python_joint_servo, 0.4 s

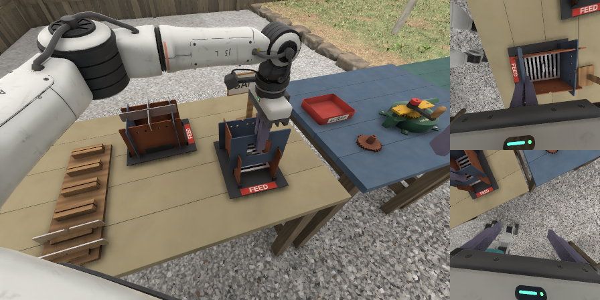R joints -22 134 41 104 -49 90 -142, 394 -286 1169, 0 0 -100, 0 -100 0, 128. L joints 96 9 -97 69 -83 87 -2, 528 23 968, 0 0 -100, 87 48 0, 3. Torso joints 387. Head 15 48. Camera 147 20 1354, 65 17 -74, 26 -97 0
right.servo_j([-0.377, 2.333, 0.713, 1.808, -0.848, 1.576, -2.486])
right.gripper.move(0.128)
left.servo_j([1.674, 0.161, -1.686, 1.206, -1.441, 1.513, -0.029])
left.gripper.move(0.003)
torso.move(0.387)
head.move(0.262, 0.836)

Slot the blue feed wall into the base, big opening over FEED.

right.servo_j([-0.375, 2.331, 0.713, 1.810, -0.848, 1.576, -2.485])
left.servo_j([1.591, 0.156, -1.727, 1.206, -1.497, 1.431, -0.023])
left.gripper.move(0.000)
